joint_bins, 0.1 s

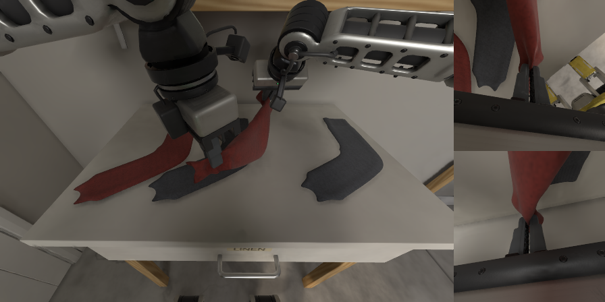R joints 108 34 -94 99 -112 76 -113, 574 -116 920, 66 1 -75, -2 100 -1, 4. L joints 110 26 -79 118 110 -90 39, 317 22 923, 10 -15 -98, -83 -56 0, 4. Torso joints 224. Base. Head 0 41. Camera 124 0 1105, 75 0 -66, 0 -100 0

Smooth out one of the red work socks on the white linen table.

127 119 129 123 128 129 131 11 126 139 130 133 129 126 123 10 128 128 128 128 128 128
